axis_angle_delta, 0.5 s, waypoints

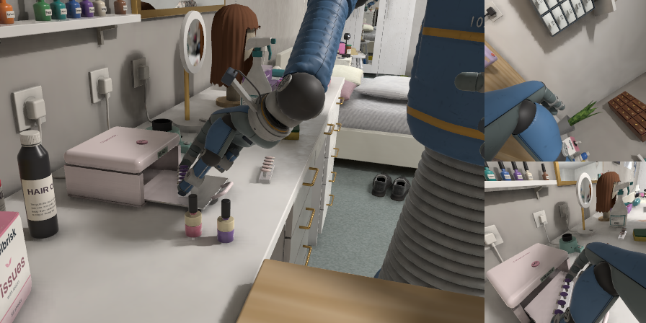R 859 -107 805, 59 -25 -77, -38 -92 0, 58, tips 26 19 198, 27 134 200, 11 72 101, -19 69 91. L 633 365 1051, 73 -68 1, -68 -73 -1, 154, tips 26 17 196, 37 -167 199, 7 -168 200, -22 -169 194. Camera 1190 718 1169, -46 -82 -35, -88 48 2

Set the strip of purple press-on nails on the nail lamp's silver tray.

right position: -0.1 0.0 -0.4; gripper: 4.2; thumb: 0.0 0.8 -0.1; index: 0.0 -0.8 0.0; middle: 0.0 0.0 0.0; ring: 0.0 0.1 -0.1
left position: 0.0 0.0 0.0
